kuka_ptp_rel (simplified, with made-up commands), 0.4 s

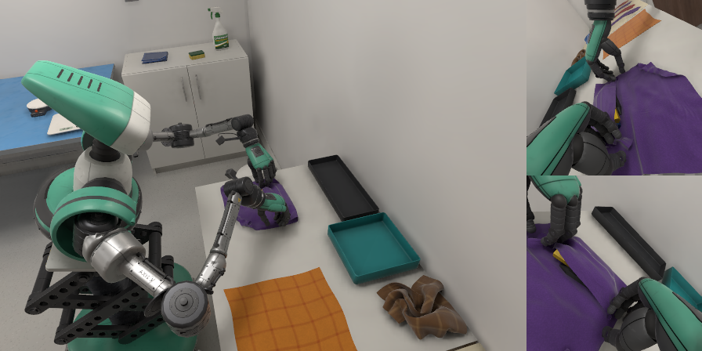R joints 88 53 -65 121 53 -78 49, 562 -120 22, 0 0 -100, 97 26 0, 18, tips 15 30 124, 21 63 125, 4 64 126, -12 62 121, -28 64 109. L joints 72 38 -41 103 79 -79 -24, 565 71 25, 2 -5 -100, -31 95 -6, 18, tips 15 -30 124, 21 -63 125, 4 -63 125, -13 -62 121, -28 -64 109. Torso joints 88. Base. Camera 399 -846 802, 15 77 -63, 97 -24 -5

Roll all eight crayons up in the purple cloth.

R: PTP_REL {A1 2.39, A2 0.18, A3 2.46, A4 0.78, A5 3.64, A6 -3.07, A7 -0.89}
R: GRIP(20.0)
R: SET_thumb({thumb_x 0.2, thumb_y -0.1, thumb_z -0.4})
R: SET_index({index_x -0.6, index_y 1.3, index_z -0.1})
R: SET_middle({middle_x 0.0, middle_y 1.2, middle_z -0.2})
R: SET_ring({ring_x 0.0, ring_y 1.7, ring_z -0.2})
R: SET_little({little_x 0.4, little_y 3.0, little_z 0.0})
L: PTP_REL {A1 2.64, A2 0.11, A3 1.42, A4 0.57, A5 1.83, A6 -2.94, A7 1.64}
L: GRIP(19.3)
L: SET_thumb({thumb_x 0.2, thumb_y -0.1, thumb_z -0.3})
L: SET_index({index_x -0.2, index_y -1.2, index_z -0.1})
L: SET_middle({middle_x 0.0, middle_y -1.3, middle_z 0.0})
L: SET_ring({ring_x 0.0, ring_y -1.9, ring_z 0.0})
L: SET_little({little_x 0.4, little_y -2.5, little_z 0.0})
